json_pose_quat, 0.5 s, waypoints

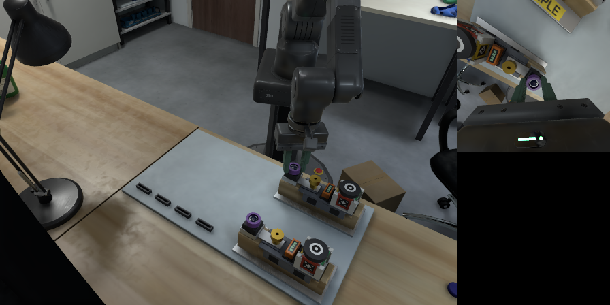R 573 38 861, 0 0 -100, 28 -96 0, 30. Base. Camera 1187 1 1425, -74 -15 -66, -22 98 2
{"arm": {"position": [0.573, 0.038, 0.861], "rotation": [0.000, 0.990, 0.142, -0.001], "gripper": 0.030}, "base": [0.000, 0.000, 0.000]}

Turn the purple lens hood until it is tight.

{"arm": {"position": [0.573, 0.038, 0.860], "rotation": [0.001, 0.998, 0.058, -0.002], "gripper": 0.024}}
